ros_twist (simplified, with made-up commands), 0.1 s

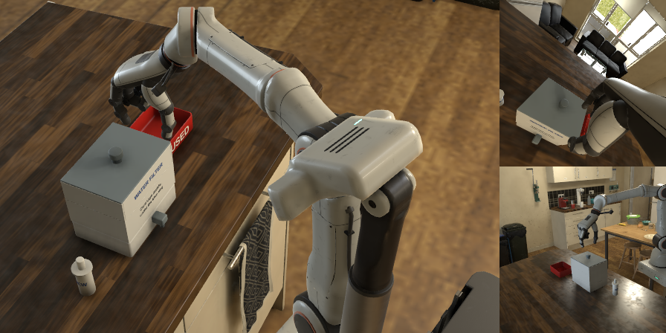R 609 -102 264, -2 -1 -100, 98 19 -2, 52, tips 22 16 177, 22 116 178, 9 62 106, -14 57 94, -30 55 85. Base. Camera -265 636 1279, 44 -55 -71, -78 -63 0

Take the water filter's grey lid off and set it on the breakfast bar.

twist: {linear: {x: 0.139, y: 0.145, z: -0.003}, angular: {x: 0.02, y: 0.01, z: 0.10}}
gripper: {position: 0.053}
thumb: {thumb_x: 0.000, thumb_y: 0.000, thumb_z: 0.000}
index: {index_x: 0.000, index_y: 0.000, index_z: 0.000}
middle: {middle_x: 0.000, middle_y: 0.000, middle_z: 0.000}
ring: {ring_x: 0.000, ring_y: 0.000, ring_z: 0.000}
little: {little_x: 0.000, little_y: 0.000, little_z: 0.000}
cmd_vel: {linear: {x: 0.000, y: 0.000}, angular: {z: 0.00}}
